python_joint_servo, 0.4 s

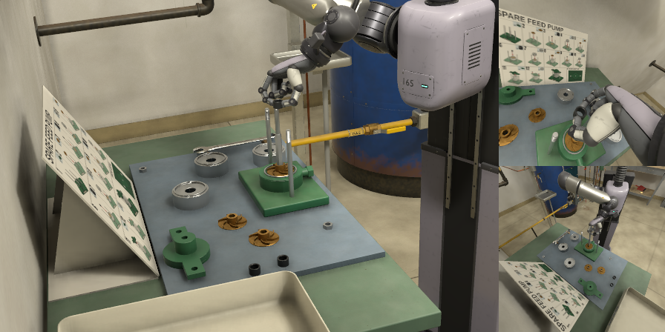R joints 127 37 71 130 -102 -101 166, 442 -85 216, 45 16 -88, 33 -94 0, 8, tips 14 25 90, 16 53 92, 6 38 53, -8 36 47. Torso joints 779. Base. Camera 1228 890 658, -53 -74 -41, -79 61 -8
arm.servo_j([2.212, 0.648, 1.231, 2.265, -1.783, -1.770, 2.894])
arm.gripper.move(0.008)
arm.move_thumb(0.014, 0.025, 0.090)
arm.move_index(0.016, 0.053, 0.092)
arm.move_middle(0.006, 0.038, 0.053)
arm.move_ring(-0.008, 0.036, 0.047)
torso.move(0.779)
base.move(0.000, 0.000, 0.000)

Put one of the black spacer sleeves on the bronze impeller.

arm.servo_j([2.252, 0.753, 1.198, 2.365, -1.778, -1.785, 2.902])
arm.gripper.move(0.000)
arm.move_thumb(0.015, 0.032, 0.087)
arm.move_index(0.016, 0.044, 0.087)
